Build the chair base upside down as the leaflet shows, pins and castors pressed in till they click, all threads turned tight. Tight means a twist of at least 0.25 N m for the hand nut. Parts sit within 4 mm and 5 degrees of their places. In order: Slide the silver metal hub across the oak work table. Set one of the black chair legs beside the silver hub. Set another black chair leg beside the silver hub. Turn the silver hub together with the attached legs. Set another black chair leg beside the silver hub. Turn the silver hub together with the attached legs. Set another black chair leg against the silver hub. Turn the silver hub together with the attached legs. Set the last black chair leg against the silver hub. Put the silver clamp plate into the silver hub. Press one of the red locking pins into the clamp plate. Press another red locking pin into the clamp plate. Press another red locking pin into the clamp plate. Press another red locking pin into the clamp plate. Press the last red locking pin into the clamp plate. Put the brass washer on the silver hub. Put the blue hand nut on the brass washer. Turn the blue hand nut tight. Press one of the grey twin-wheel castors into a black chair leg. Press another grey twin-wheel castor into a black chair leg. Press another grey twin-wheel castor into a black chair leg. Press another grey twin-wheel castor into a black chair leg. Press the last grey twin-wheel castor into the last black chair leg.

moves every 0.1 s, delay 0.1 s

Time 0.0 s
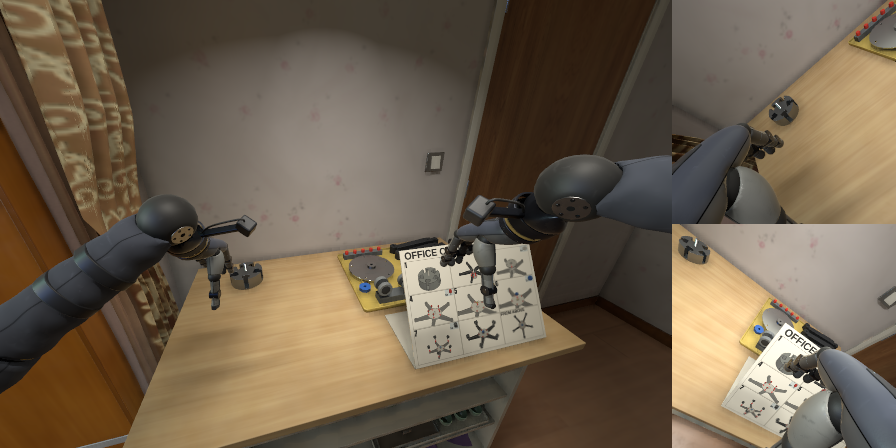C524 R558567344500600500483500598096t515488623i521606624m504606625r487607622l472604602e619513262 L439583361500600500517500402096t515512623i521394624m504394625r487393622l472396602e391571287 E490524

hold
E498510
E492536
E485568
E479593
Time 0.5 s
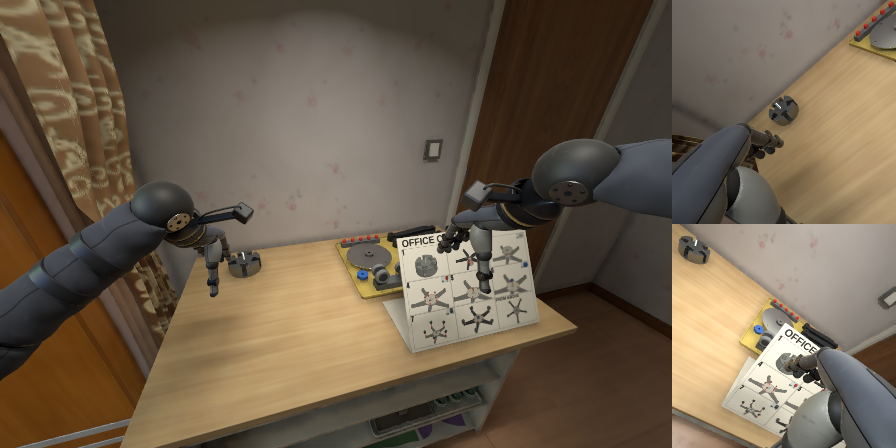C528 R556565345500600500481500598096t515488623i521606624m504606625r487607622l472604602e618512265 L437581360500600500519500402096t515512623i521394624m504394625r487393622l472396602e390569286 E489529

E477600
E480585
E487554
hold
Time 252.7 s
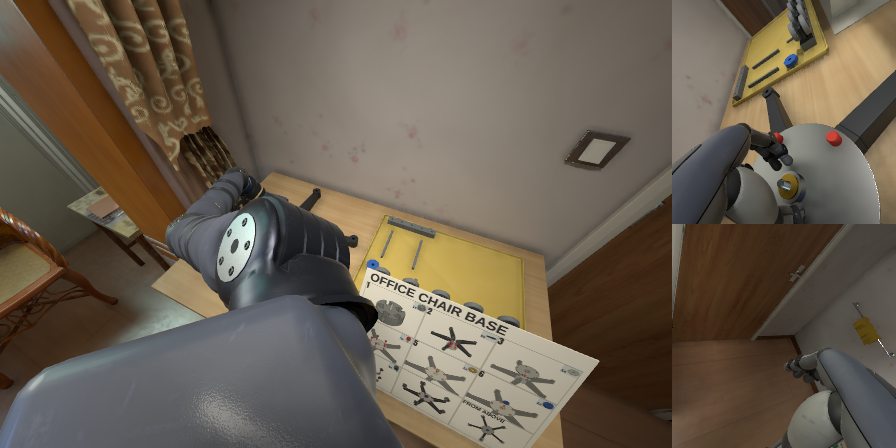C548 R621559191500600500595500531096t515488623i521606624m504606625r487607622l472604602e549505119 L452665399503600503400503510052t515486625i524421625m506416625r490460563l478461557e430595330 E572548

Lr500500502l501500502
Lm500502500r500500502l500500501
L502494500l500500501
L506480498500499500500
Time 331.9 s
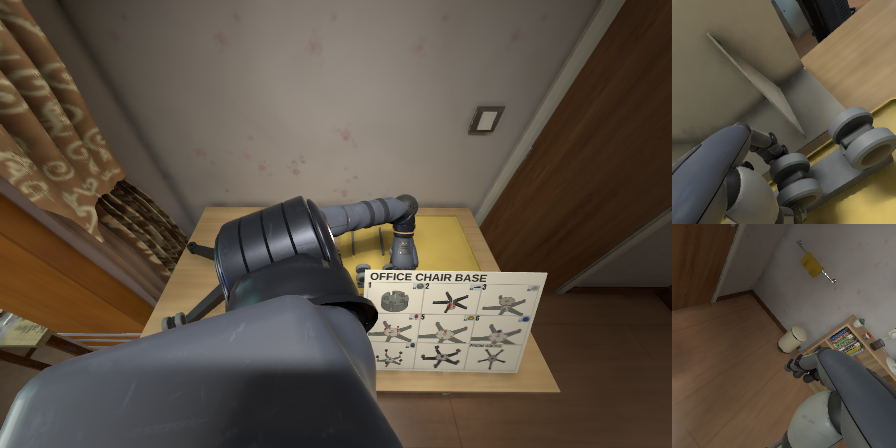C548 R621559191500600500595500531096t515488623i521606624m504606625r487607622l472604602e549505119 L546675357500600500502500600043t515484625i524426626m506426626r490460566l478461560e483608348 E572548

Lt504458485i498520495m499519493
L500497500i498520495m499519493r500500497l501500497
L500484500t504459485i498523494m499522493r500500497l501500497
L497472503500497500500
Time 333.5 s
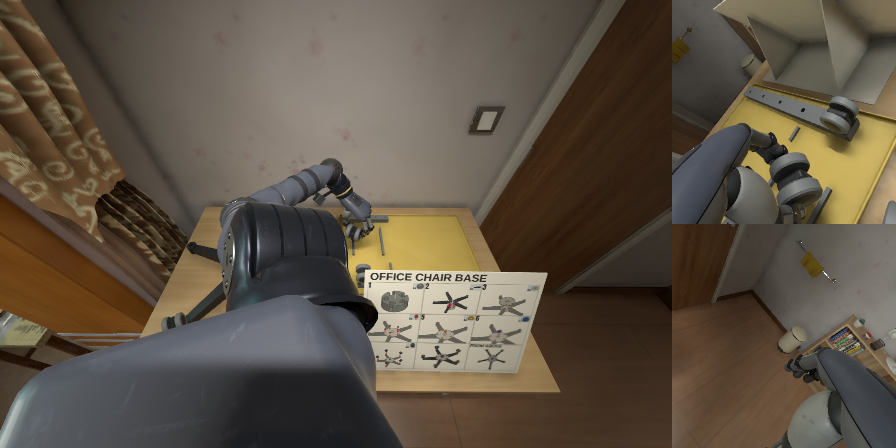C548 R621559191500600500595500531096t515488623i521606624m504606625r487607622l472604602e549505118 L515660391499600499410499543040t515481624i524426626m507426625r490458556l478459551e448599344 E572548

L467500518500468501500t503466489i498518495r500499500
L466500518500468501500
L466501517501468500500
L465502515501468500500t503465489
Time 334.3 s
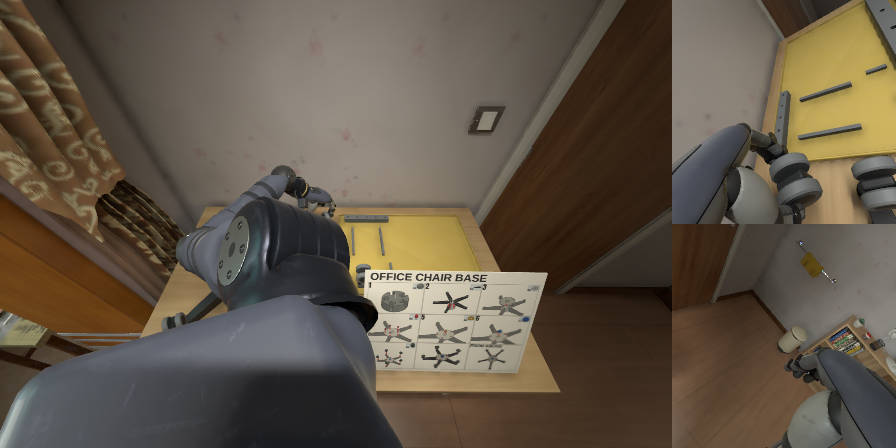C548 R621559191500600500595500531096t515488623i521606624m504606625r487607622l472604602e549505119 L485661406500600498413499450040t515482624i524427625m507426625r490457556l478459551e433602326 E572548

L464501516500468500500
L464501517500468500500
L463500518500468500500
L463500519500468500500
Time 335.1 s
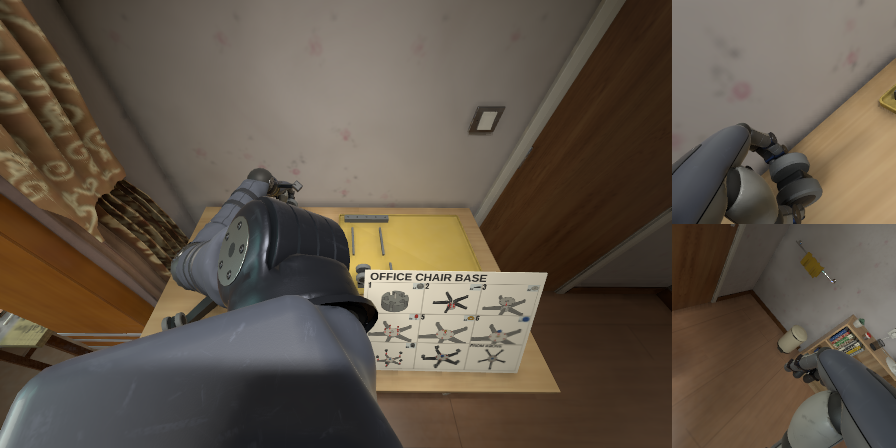C548 R621559191500600500595500531096t515488623i521606624m504606625r487607622l472604602e549505119 L453661422504600499490499400040t515482624i524427625m507426626r490457556l478459551e433606320 E572548

L458503525500469500500
L460507524500472500500t504464488m499519493
L470513518500479501500
L482517511500488501500
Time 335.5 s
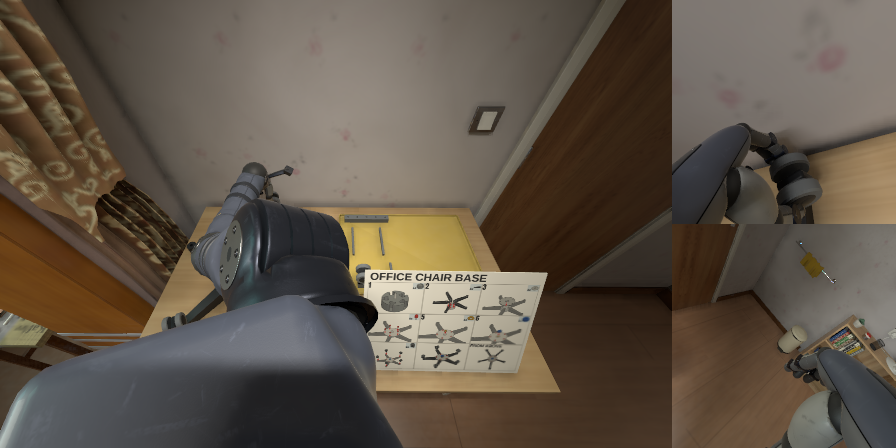C548 R621559191500600500595500531096t515488623i521606624m504606625r487607622l472604602e549505119 L435663432504600501535499406040t515482624i524427625m507426625r490457556l478459551e439606329 E572548

L493512504500495501500
hold
hold
hold
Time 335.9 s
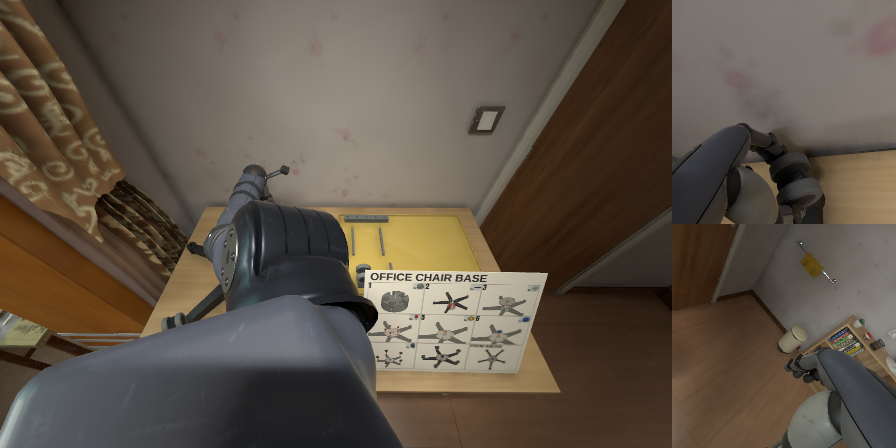C548 R621559191500600500595500531096t515488623i521606624m504606625r487607622l472604602e549505118 L430667435504600501545499411040t515482624i524427625m507426625r490457556l478459551e443606333 E572548

L500501501499499500500
L500503502
L500503502499499500500
L500503501
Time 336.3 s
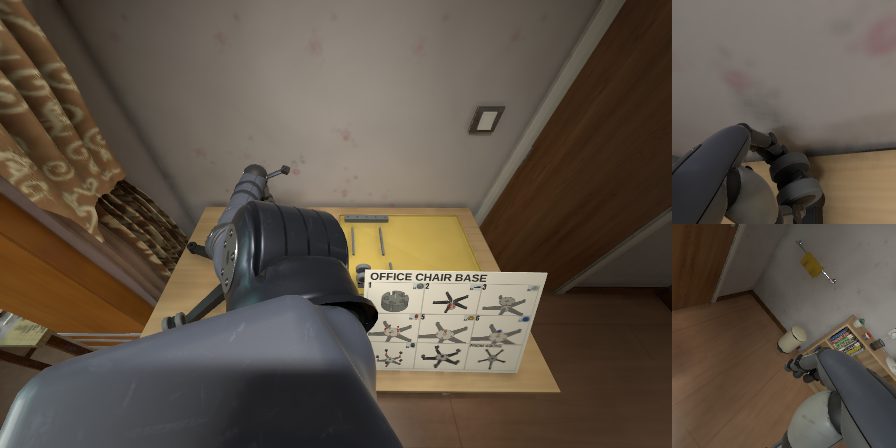C548 R621559191500600500595500531096t515488623i521606624m504606625r487607622l472604602e549505119 L430668435503600500546499411040t515482624i524427625m507426625r490457556l478459551e444606334 E572548

L500503500
L500504499
L500503499
Lt505463488
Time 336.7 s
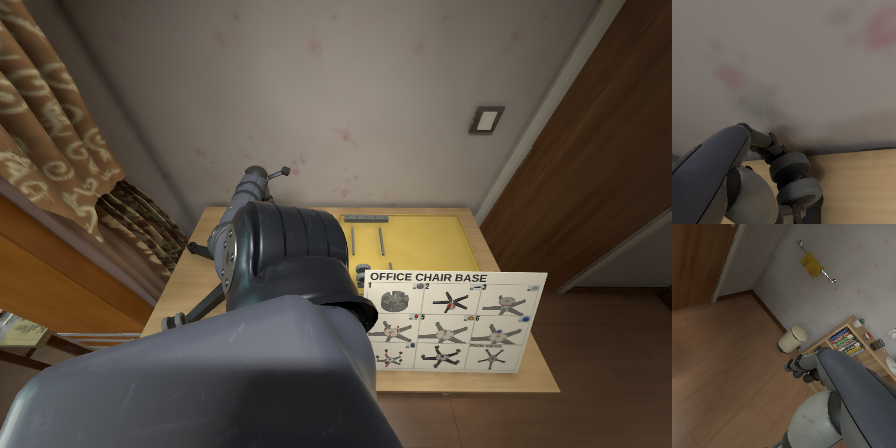C548 R621559191500600500595500531096t515488623i521606624m504606625r487607622l472604602e549505119 L430670435503600500547498412040t515482624i524427625m507426625r490457556l478459551e444606335 E572548

hold
L500500500
hold
hold
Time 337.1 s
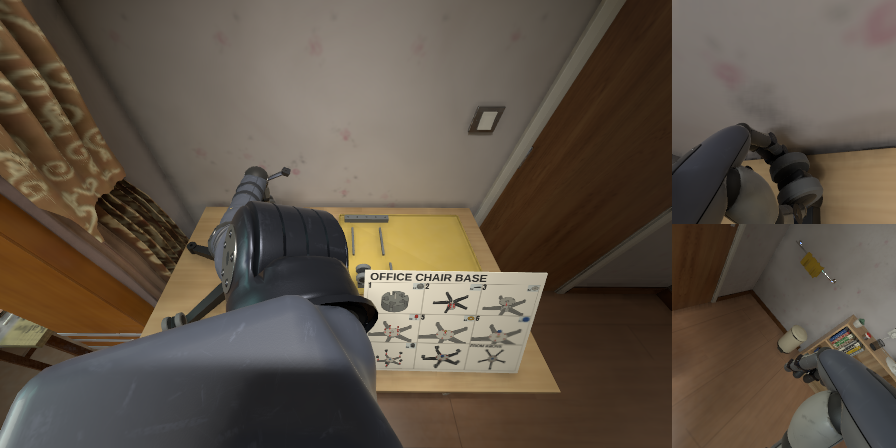C548 R621559191500600500595500531096t515488623i521606624m504606625r487607622l472604602e549505119 L430670435503600500547498412040t516482625i524427625m507427625r490457556l478459551e445606334 E572548

L502502500499500500500
L503505500
L503507500
L502508500
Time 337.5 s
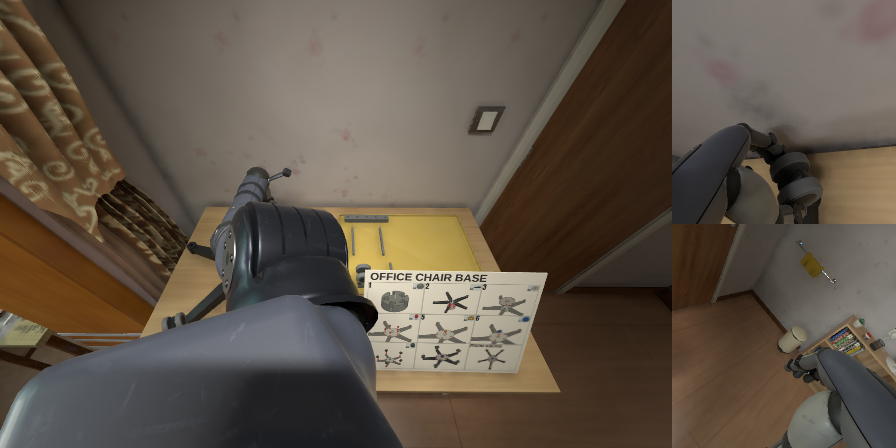C548 R621559191500600500595500531096t515488623i521606624m504606625r487607622l472604602e549505119 L431672435503600499547498412040t516482625i524427625m507427625r490457556l478459551e446606335 E572548

L501510500
L500513499500500499500
L500514499
L499518498
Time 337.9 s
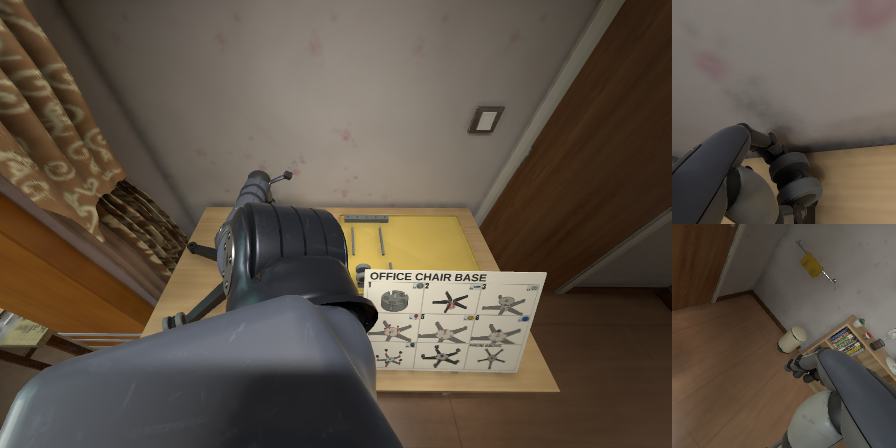C548 R621559191500600500595500531096t515488623i521606624m504606625r487607622l472604602e549505120 L432674437504600500546498411040t516482624i524427625m507427625r490457556l478459551e447606337 E572548

L499519498t503461487
L499516498t503460486i498520495m499519494
L499511498t504458485i498521494m499520493
L499505498
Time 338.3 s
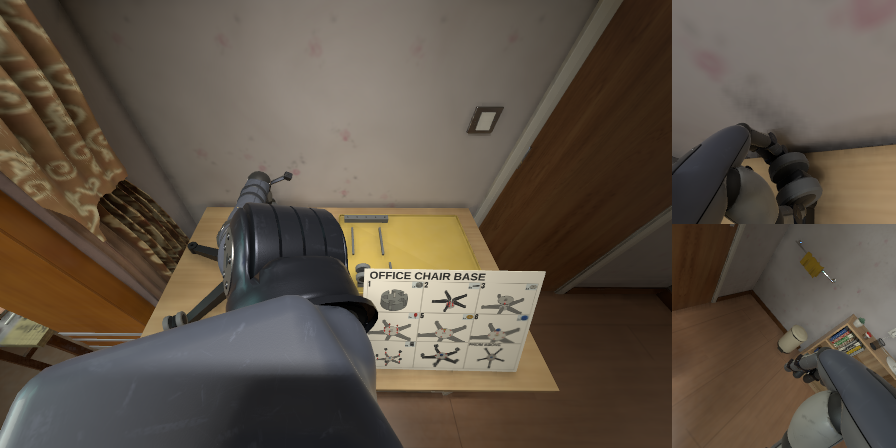C547 R621559191500600501595500531096t515488623i521606624m504606625r487607622l472604602e549505120 L431675437504600500546499411040t515482624i523427625m507427625r490457556l478459551e448606339 E572548

L500501499i498522494
L500498498t504458484
L500497498
hold
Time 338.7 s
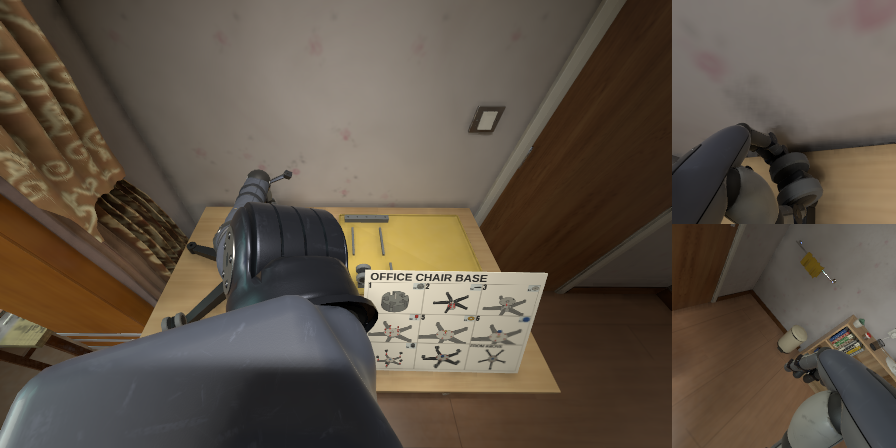C548 R621559191500600500595500531096t515488623i521606624m504606625r487607622l472604602e549505118 L432674435504600499547497412040t516482624i524427625m507427625r490457556l478459551e447606335 E572548

Lt503460485i498521494
Lt503461486m499520493
Lt502470491i498515496m499515495
Lt501489498i499505499m500505498
Lt500501500i500499500m500499500
Lt500502500i500498500m500498500
Lt500503500i500497500m500497500
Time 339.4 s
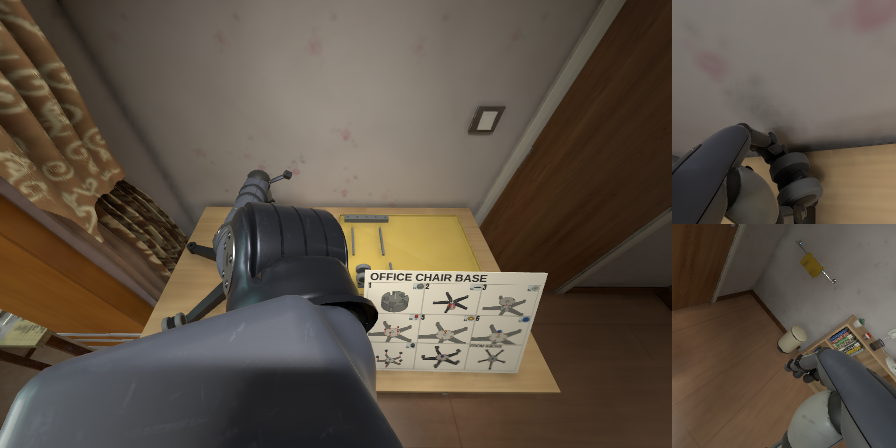C548 R621559191500600500595500531096t515488623i521606624m504606625r487607622l472604602e549505118 L432674435504600499547497412042t516483624i524426625m507426625r490457556l478459551e446606335 E572548

Lt500503500i500496500m500496500
Lt500510500i500489500m500489500r500501502l500500503
Lt500508500i500492500m500492500r500502506l500501503
Lt500505500r500501504l501502506
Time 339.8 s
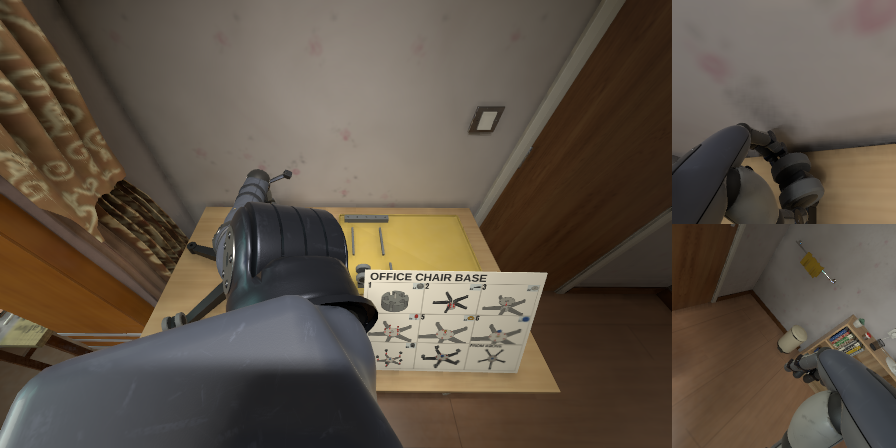C548 R621559191500600500595500531096t515488623i521606624m504606625r487607622l472604602e549505119 L432673435504600499547497412058t516490625i524417626m507418625r490458557l478459552e446606336 E572548

Lt499500500m499499500l500501504
L500497500r500500502l500500503
L501483499t500499500l500500502
L503469497500502500500t500499500r500500502
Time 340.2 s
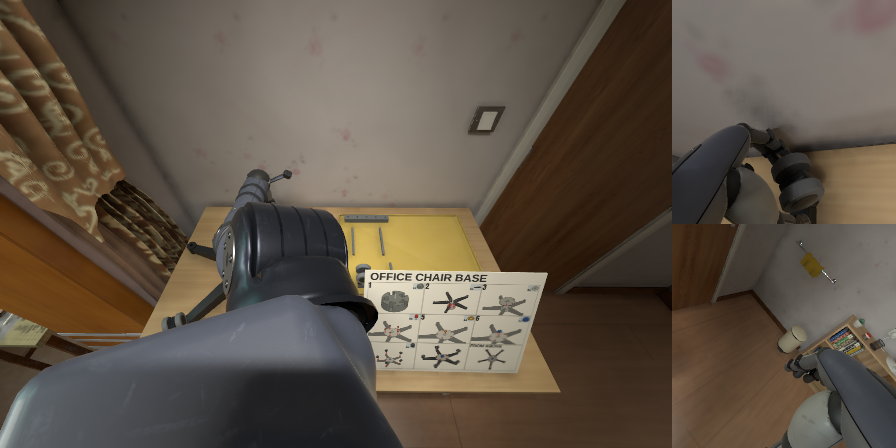C548 R621559191500600500595500531096t515488623i521606624m504606625r487607622l472604602e549505119 L432673435504600499547497412062t515493624i524415625m506415625r490459561l478460557e446606335 E572548

L514468487500513500500r500500502
L526475476500525500500r500500502l501500501
L532485470500532501500r500500502
L533491470500533500500l501500501
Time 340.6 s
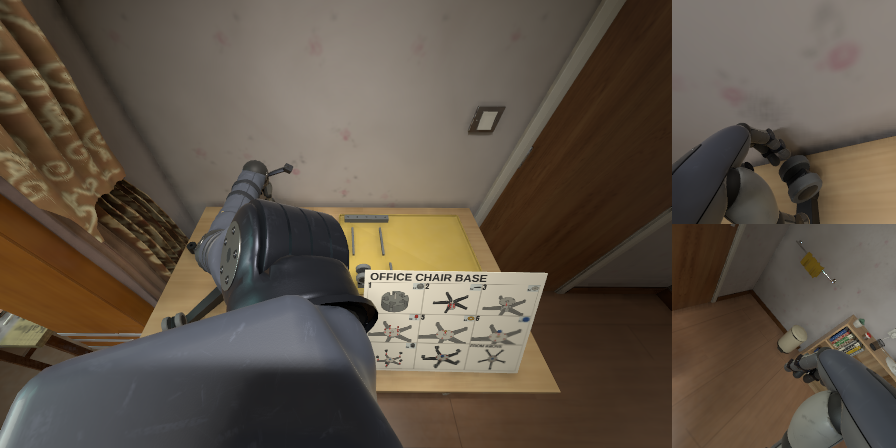C548 R621559191500600500595500531096t515488623i521606624m504606625r487607622l472604602e549505119 L437661430503600499530498405062t515492624i524415625m506415625r490459564l478460558e438606327 E572548

L532496472500533500500r500501501
L530497474500533500500r500501501
L529498475500533499500
L528498475499532499500
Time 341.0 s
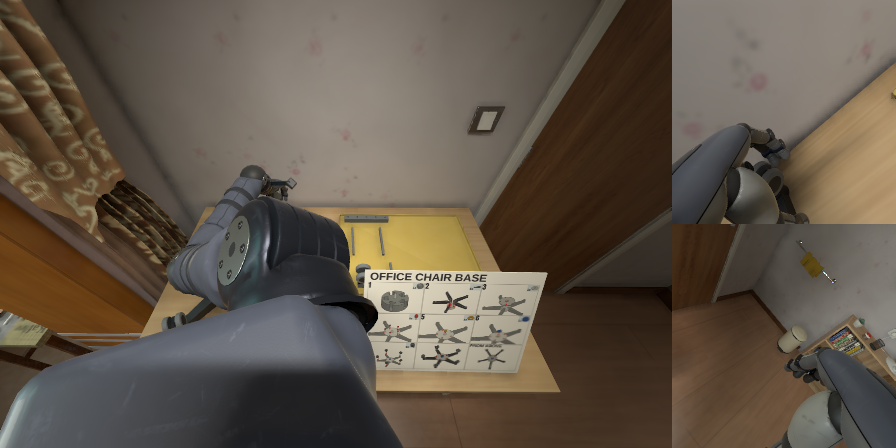C548 R621559191500600500595500531096t515488623i521606624m504606625r487607622l472604602e549505119 L451658418501600498482498402062t515492624i524415625m506415625r490460565l479461559e430605317 E572548

L528498477500532500500
L528499478500533500500
L527500478500533499500
L526499479500532499500
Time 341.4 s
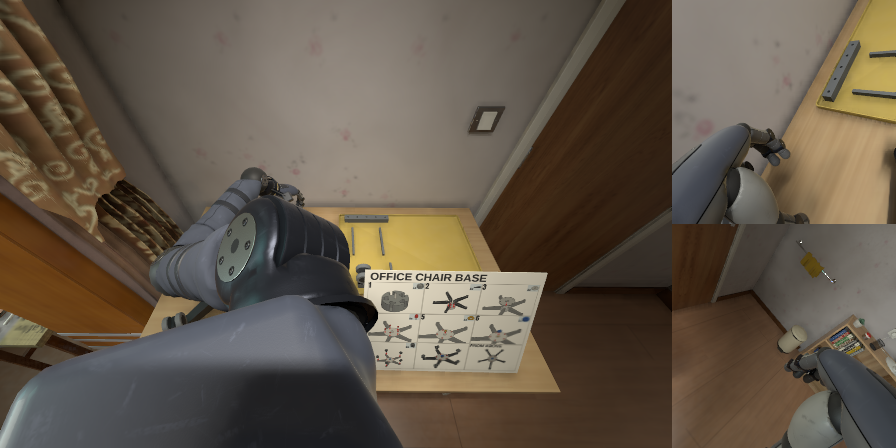C548 R621559191500600500595500531096t515488623i521606624m504606625r487607622l472604602e549505119 L462657408499600498439498421062t515492624i524415625m506415625r490460566l479461559e426602315 E572548

L526499479500532500500
L526499480500533500500
L526500480499533499500
L526500480499532499500
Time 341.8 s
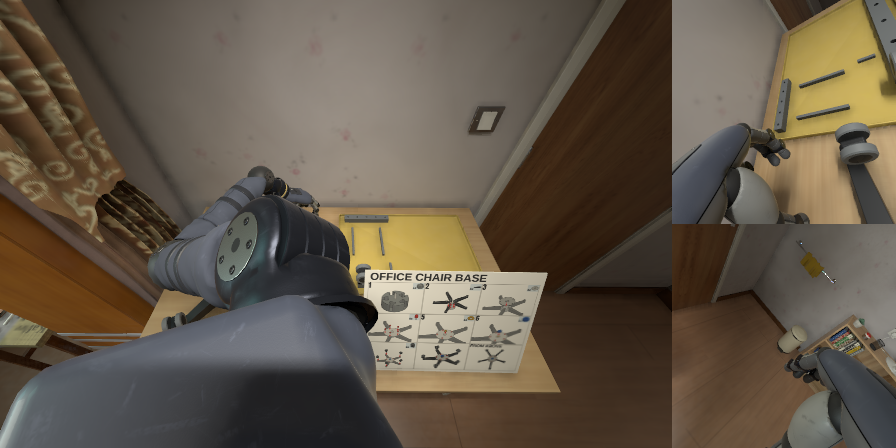C548 R621559191500600500595500531096t515488623i521606624m504606625r487607622l472604602e549505119 L473657399498600499410498457062t515492624i524415625m506415625r490460566l479461559e426600318 E572548

L526500480500532500500
L526500481500532500500
L526500480499532499500
L526500480499532499500
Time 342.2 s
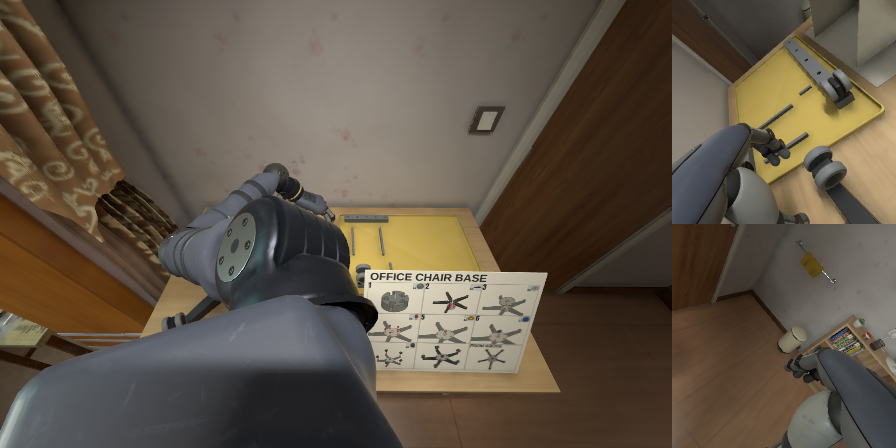C548 R621559191500600500595500531096t515488623i521606624m504606625r487607622l472604602e549505119 L484657390498600500400498504062t515492624i524415625m506415625r490460566l479461559e429598324 E572548

L525499480500532500500
L526499479500532500500
L526499479499532499500e513493523
L527499478499531499500e515492524
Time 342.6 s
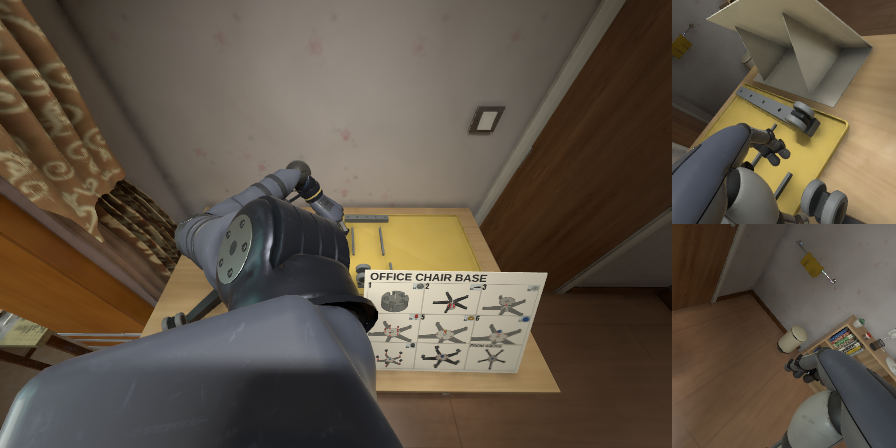C548 R621559191500600500595500531096t515488623i521606624m504606625r487607622l472604602e549505119 L495656381498600500413498550062t515492624i524415625m506415625r490460566l479461559e433597333 E572548

L527499478500531500500
L528499477500532500500
L529500476499532499500
L530500475499531499500
